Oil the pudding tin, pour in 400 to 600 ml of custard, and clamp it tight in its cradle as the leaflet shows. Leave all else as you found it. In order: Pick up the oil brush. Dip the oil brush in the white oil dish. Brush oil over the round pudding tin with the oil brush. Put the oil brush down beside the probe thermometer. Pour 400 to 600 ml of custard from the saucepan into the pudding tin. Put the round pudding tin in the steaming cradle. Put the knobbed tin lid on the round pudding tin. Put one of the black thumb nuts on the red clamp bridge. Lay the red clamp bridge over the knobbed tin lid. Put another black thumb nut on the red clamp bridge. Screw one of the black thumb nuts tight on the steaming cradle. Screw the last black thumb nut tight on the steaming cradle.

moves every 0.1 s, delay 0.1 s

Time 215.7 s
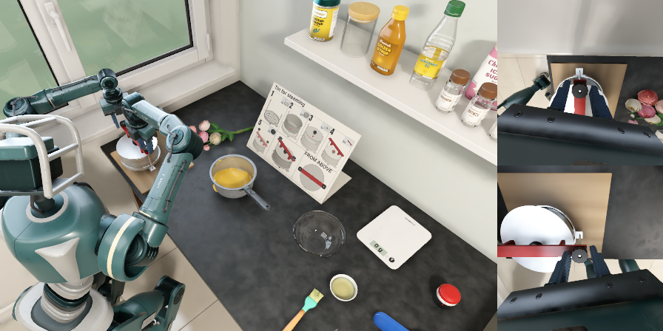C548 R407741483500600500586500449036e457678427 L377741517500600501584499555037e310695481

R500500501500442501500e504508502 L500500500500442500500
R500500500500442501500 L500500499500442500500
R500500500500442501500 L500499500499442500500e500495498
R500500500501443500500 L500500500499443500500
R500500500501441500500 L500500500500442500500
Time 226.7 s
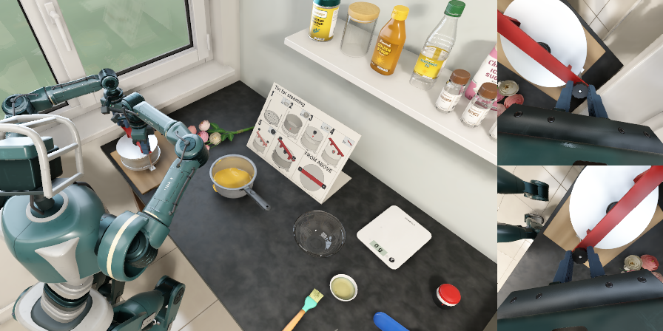C548 R407741483500600500503500600026e460689430 L377742517499600499411500546027e311692480

R501500499499558499500e497489497 L500500501501559500500
R501500499499558499500 L500500501501558500500
R501501499499559500500 L500500501501558500500e500502501
R501501498499559500500 L500500501501558500500
R501501498499559500500 L500500501501559500500
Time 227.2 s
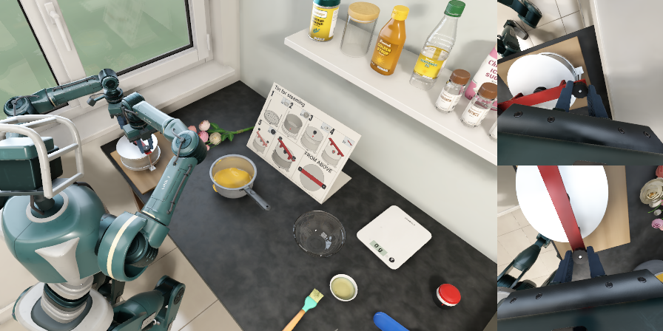C548 R407741483500600501587500548026e459684429 L377742517499600499494501600027e311694481

R500501498498558500500 L500500501501559500500e498503500
R500501498498558499500 L500500501501558500500
R500501498499559499500 L500500501501559499500
R500501499499558499500 L500500501501558499500e497502500
R500501499499558500500 L500500501501559499500
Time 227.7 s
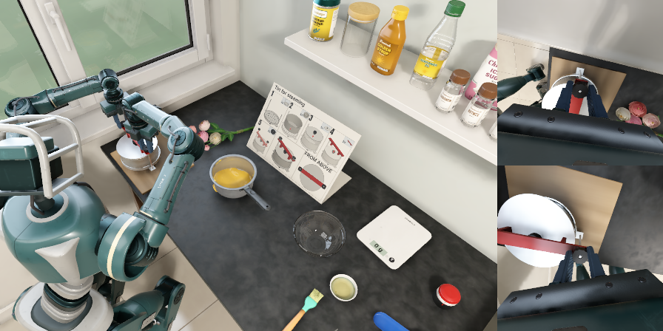C548 R407741483500600501586501449026e457679427 L377742517499600500583501555027e311696481

R500501499499558500500e491486496 L500500501501558499500
R500501499499559499500 L500500501501558499500
R500501499499558499500 L499500500501558499500e497501500
R500501499499554499510 L499500500501555499510
R500501499499535499500 L499500500500535500500
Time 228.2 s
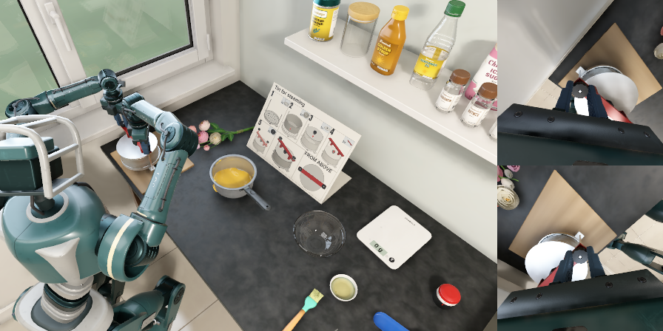C548 R408741483500600501499501400026e453672425 L377742517500600501590500455027e310697481

hold
R500500500500502500500 L501500500500502500500
hold
hold
R500499501500477500500 L500500500500477500500
